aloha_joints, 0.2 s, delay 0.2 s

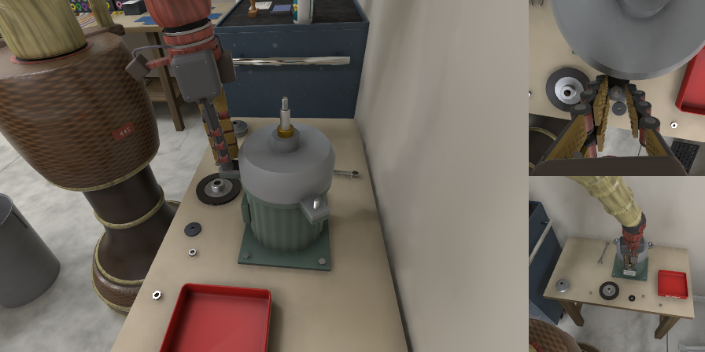R joints 5 23 27 98 6 28 -50, 595 -37 901, 8 4 -100, 64 -77 2, 21. Torso joints 254. Camera 881 -316 1191, -45 60 -66, 83 55 -6
[0.090, 0.393, 0.469, 1.713, 0.102, 0.487, -0.875, 0.16, 0.254]

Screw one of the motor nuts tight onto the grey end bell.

[0.089, 0.384, 0.455, 1.730, 0.098, 0.487, -1.197, 0.16, 0.254]
